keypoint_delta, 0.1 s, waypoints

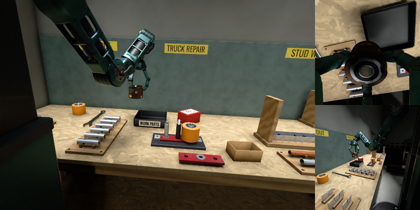R -104 140 781, -1 100 0, 68 0 -73, 66, tips 0 -43 152, 34 20 152, -37 21 152. Base. Camera 335, 1 28 96, 100 -4 0

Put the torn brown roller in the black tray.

R566491510510500491491500513t500536486i457477475m545476475 B500500500
